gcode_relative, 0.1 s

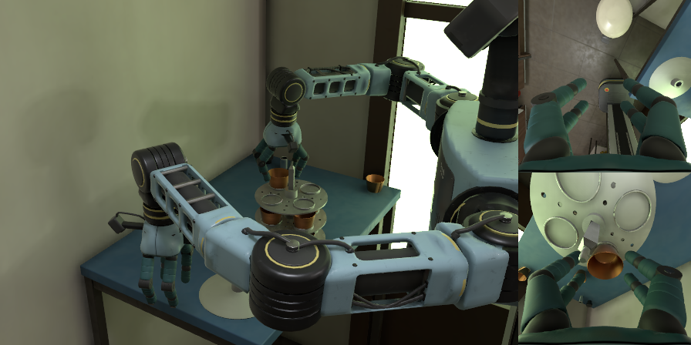R 447 -349 187, 7 -13 -99, 90 44 1, 55, tips 19 -36 130, 19 35 130, -19 37 131, -19 -38 131. L 552 149 202, 0 0 -100, 0 -100 0, 49, tips 19 33 131, 19 -32 131, -19 -32 131, -19 32 131. Base. Camera 247 927 825, 17 -88 -45, -98 -19 0

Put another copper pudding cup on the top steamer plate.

T1 G91 G1 X-1.4 Y-17.8 Z4.3 A0.0 B0.0 C-4.6 S60.5
